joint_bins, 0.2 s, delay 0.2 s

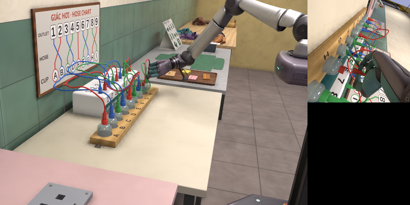R joints 33 79 11 66 -88 -56 -41, 739 -132 123, 93 0 -36, 1 100 2, 2, tips 18 34 106, 19 57 107, 6 45 62, -10 44 56, -22 42 50. Torso joints 792. Base. Camera 368 1385 566, 19 -92 -35, -97 -23 6

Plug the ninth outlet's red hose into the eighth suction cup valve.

128 128 128 128 129 129 126 0 127 124 131 127 131 131 128 128 128 128 128 128 128 128 128 128 128 128 128
